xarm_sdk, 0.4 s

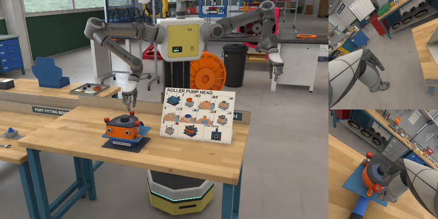R 474 -395 1042, 0 -1 -100, 82 -57 0, 25, tips 14 22 134, 16 80 135, 7 47 80, -11 43 72. L 486 477 1159, 0 -1 -100, -100 0 0, 24, tips 14 -23 134, 16 -79 135, 7 -47 80, -11 -44 72. Base. Camera 2111 -485 1638, -92 16 -35, 18 98 -2
right.set_servo_cartesian([474.4, -394.6, 1041.7, 179.9, 0.4, 55.4])
right.set_gripper_position(206)
right.move_thumb(13.9, 21.8, 133.8)
right.move_index(16.4, 79.6, 135.3)
right.move_middle(7.1, 46.7, 80.4)
right.move_ring(-10.7, 43.2, 71.9)
left.set_servo_cartesian([486.1, 477.3, 1159.4, 180.0, -0.4, -90.1])
left.set_gripper_position(199)
left.move_thumb(13.9, -22.5, 134.3)
left.move_index(16.1, -79.0, 135.5)
left.move_middle(6.8, -47.0, 79.9)
left.move_ring(-10.8, -43.7, 71.6)
base.move(0.0, 0.0, 0.0)

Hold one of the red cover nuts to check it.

right.set_servo_cartesian([472.1, -394.9, 1013.1, 179.9, 0.2, 59.7])
right.set_gripper_position(208)
right.move_thumb(14.1, 21.8, 133.7)
right.move_index(16.4, 79.8, 135.2)
right.move_middle(7.1, 46.7, 80.6)
right.move_ring(-10.7, 42.5, 71.2)
left.set_servo_cartesian([486.0, 477.0, 1159.5, 180.0, -0.3, -90.1])
left.set_gripper_position(198)
left.move_thumb(14.0, -22.6, 134.9)
left.move_index(16.6, -79.0, 134.9)
left.move_middle(6.8, -47.2, 80.6)
base.move(0.0, 0.2, 0.0)
